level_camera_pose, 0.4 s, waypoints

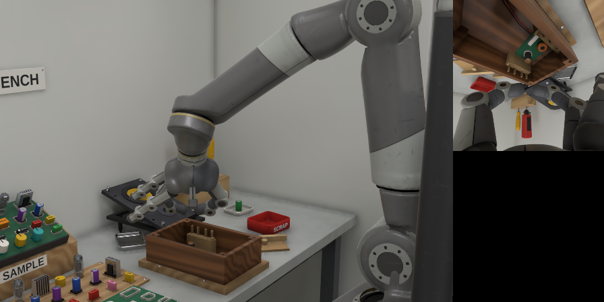R -78 427 1238, -6 85 53, -100 -4 -4, 14, tips 0 -20 157, 30 125 157, 0 17 160, -30 125 157. Base. Camera 1341, 0 23 97, 100 -1 0
R481607560494585553400496496014t500500500i500500500m500500500r500500500 B500500500

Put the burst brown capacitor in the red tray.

R481607560494585553400496496102t500447522m500555521
